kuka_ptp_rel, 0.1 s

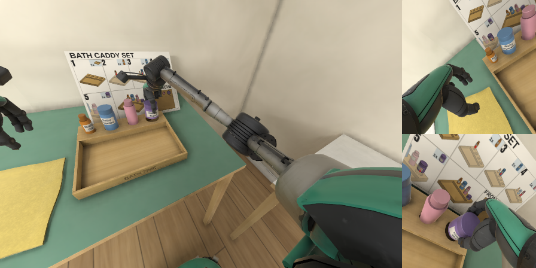R joints 80 22 -48 68 36 -77 31, 726 -152 96, 2 0 -100, 100 -1 2, 51, tips 15 12 124, 24 78 125, 6 77 125, -10 42 56, -22 42 51. L joints 123 55 -103 106 72 -67 56, 592 194 159, 1 0 -100, -100 0 -1, 52, tips 15 -13 125, 24 -80 126, 7 -80 126, -10 -40 66, -21 -40 59. Torso joints 175. Base. Head -31 31. Camera 171 -46 425, 61 -44 -66, -50 -86 11

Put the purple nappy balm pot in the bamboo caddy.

R: PTP_REL {A1 -0.65, A2 0.01, A3 -0.12, A4 -0.02, A5 -0.31, A6 0.65, A7 0.17}
R: GRIP(35.6)
